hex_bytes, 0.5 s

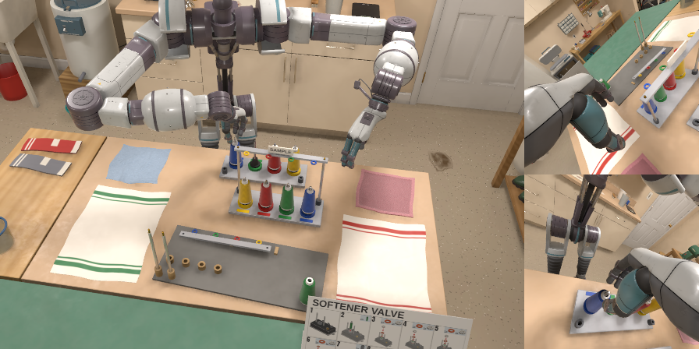R -97 1191 1458, 0 100 1, 50 -1 87, 37, tips 22 30 153, 34 88 155, 9 87 155. L 328 1073 1221, 0 100 1, 54 -1 84, 87, tips 22 -6 153, 33 -114 155, 9 -111 155. Base. Camera 1372, 1 69 72, 100 -1 0

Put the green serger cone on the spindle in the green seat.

9F84AE4A07F77FDB719CB8027E08008008138008008137FF71B2649FE8008008008917FF7858017FF8AC8017FF893801800800800
